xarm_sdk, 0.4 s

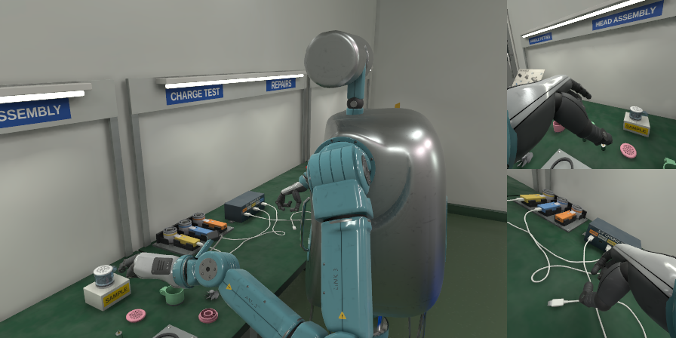R 356 -544 53, 3 34 -94, 99 -15 -2, 10, tips 17 29 106, 17 65 108, 6 43 74. L 469 277 207, 65 -44 -62, -74 -55 -39, 57, tips 15 3 125, 15 -96 125, 7 -44 74. Base. Camera -34 907 656, 34 -90 -26, -94 -34 -2
right.set_servo_cartesian([356.1, -544.2, 52.7, -178.5, -19.8, 81.1])
right.set_gripper_position(90)
right.move_thumb(17.1, 29.2, 106.1)
right.move_index(17.5, 65.3, 107.6)
right.move_middle(6.4, 43.4, 73.7)
left.set_servo_cartesian([469.1, 276.6, 206.9, -148.1, -43.1, -76.7])
left.set_gripper_position(506)
left.move_thumb(14.9, 2.6, 124.8)
left.move_index(15.0, -95.6, 125.4)
left.move_middle(6.6, -43.7, 74.4)
base.move(0.0, 0.0, 0.0)

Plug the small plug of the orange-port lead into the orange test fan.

right.set_servo_cartesian([333.9, -537.7, 42.7, -179.1, -20.0, 99.6])
right.move_index(17.5, 65.4, 107.7)
right.move_middle(6.4, 43.4, 73.8)
left.set_servo_cartesian([469.1, 276.7, 206.9, -148.1, -43.1, -76.7])
left.set_gripper_position(507)
left.move_thumb(14.9, 2.7, 124.7)
left.move_index(15.1, -95.5, 125.4)
left.move_middle(6.6, -43.7, 74.5)
